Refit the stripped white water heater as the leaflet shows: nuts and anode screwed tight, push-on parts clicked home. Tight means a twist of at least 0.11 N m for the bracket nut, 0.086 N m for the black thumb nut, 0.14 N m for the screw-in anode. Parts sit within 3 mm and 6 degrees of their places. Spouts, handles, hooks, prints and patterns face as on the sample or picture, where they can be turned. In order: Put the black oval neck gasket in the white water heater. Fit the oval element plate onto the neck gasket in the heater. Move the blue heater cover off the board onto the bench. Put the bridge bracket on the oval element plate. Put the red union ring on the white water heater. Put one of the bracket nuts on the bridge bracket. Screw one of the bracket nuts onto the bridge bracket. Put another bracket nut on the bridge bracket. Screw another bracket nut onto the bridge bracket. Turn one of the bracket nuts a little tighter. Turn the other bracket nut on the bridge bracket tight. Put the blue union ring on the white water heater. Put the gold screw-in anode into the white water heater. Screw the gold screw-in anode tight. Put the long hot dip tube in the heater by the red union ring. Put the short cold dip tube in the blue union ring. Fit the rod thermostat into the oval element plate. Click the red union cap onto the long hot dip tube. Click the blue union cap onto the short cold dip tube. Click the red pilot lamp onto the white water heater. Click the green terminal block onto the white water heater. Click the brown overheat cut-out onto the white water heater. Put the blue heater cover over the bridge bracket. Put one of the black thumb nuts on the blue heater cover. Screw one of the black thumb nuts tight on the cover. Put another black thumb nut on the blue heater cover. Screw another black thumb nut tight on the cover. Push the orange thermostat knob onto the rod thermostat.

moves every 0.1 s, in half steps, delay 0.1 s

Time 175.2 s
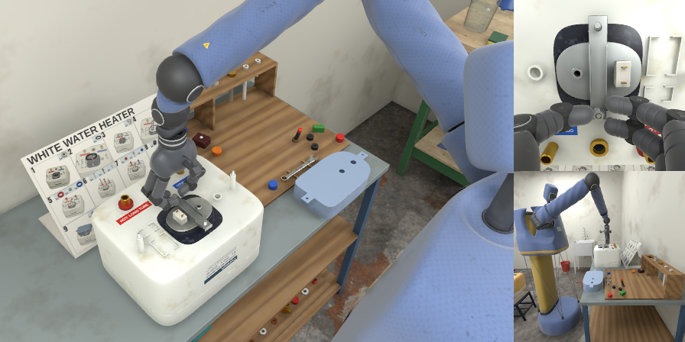C545 R468719449499600501432499427013t500482658i515517660m485517660e557587494

R502498504502402500500
R500498504502400500500e497470478
R498498502500400498500
R498496502500402500500e496472476
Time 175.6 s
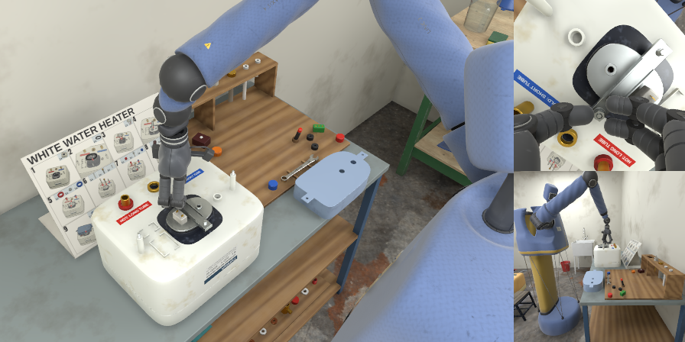C545 R469719450499600500500500400013t500482658i515517660m485517660e557580490

R498498504502402500500
R498496502502400500500
R496498500500400500500e492474472
R494498502500402500500
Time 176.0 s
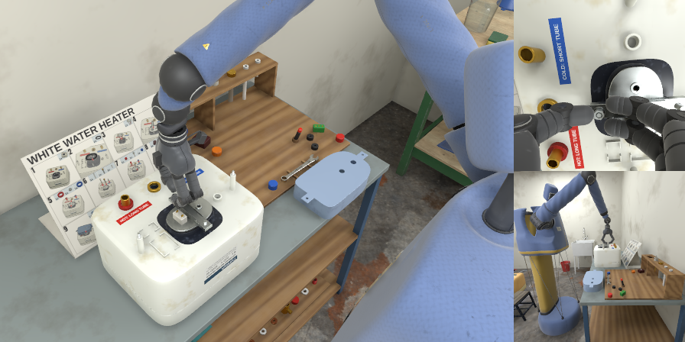C545 R468719451499600500574501433013t500482658i515517660m485517660e556572483

R494498500502402500500e490474467
R494498498502402500500
R494498496500400500500e488474465
R494496496500400500500
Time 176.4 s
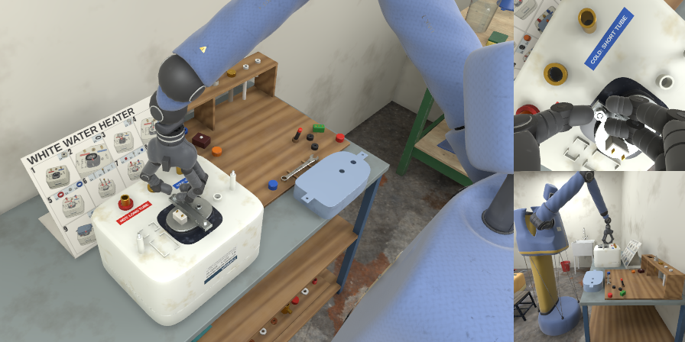C545 R467719452499600500600501491013t500482658i515517660m485517660e554568477

R496498494500398500500
R496498494502396500500e485476459
R496498494502396500500
R495496492500398500500e483476453
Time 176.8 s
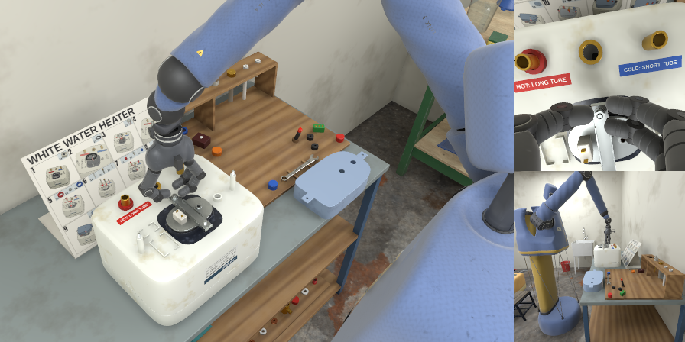C545 R465719451499600501571500570013t500482658i515517660m485517660e551560465

R497498490500398500500e485478453
R499498492500396500500e483480451
R501498492500396500500e483482453
R499496492500398500500e483482453
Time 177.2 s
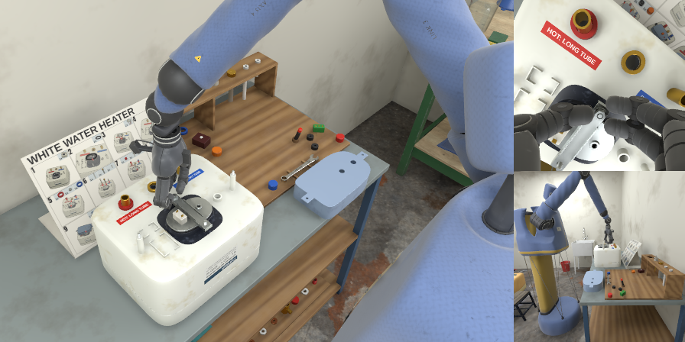C545 R465719450499600500511500599013t500482658i515517660m485517660e549555456

R501498492500400500500e483486453
R503498492502402500500e485488457
R504500494502418500500t500505500i500496500m500495499e491496481
R502500496500446500500e499508514
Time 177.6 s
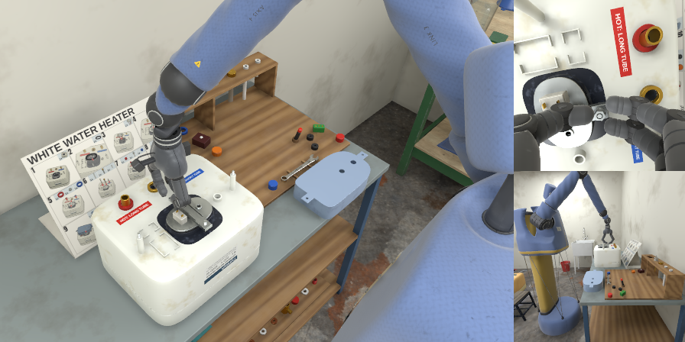C545 R465719449499600501442499581012t500482658i515517660m485517660e546551445

R502500498500470500500i500496500m500495500e504514528
Rt500499500i500496500m500501500
R500498496500498500500i500496501m500501500
Ri500496500
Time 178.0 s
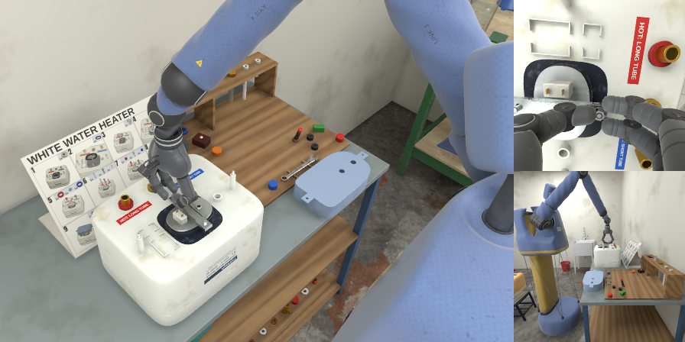C545 R466719449498600500427499568006t500484659i515511660m485515660e547552448

Ri500499500m500499500
Rt500503499i500499499m500497499
R500500498500504500500t500505497i500498498m500495498
R500500498500538500500t500506497i500497498m500494497
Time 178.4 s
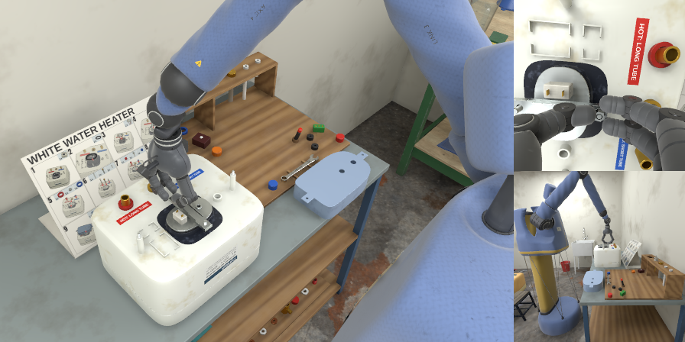C545 R466719449499600500428499569004t500485658i515509659m485515660e547552448

R498498500500580500500
R496498502498600500500t500506497i500498499e507526554
R498498504500604500500
R498498504500602500500m500492497
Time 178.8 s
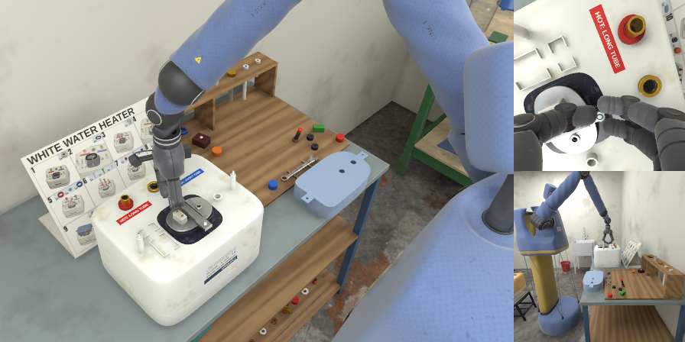C545 R465719449499600500476500597003t500486658i515507658m485515661e548555455

R500498504500602502500i500499500
R502498504500604502500e511532551
R502498502500604500500
R502498502500602500500
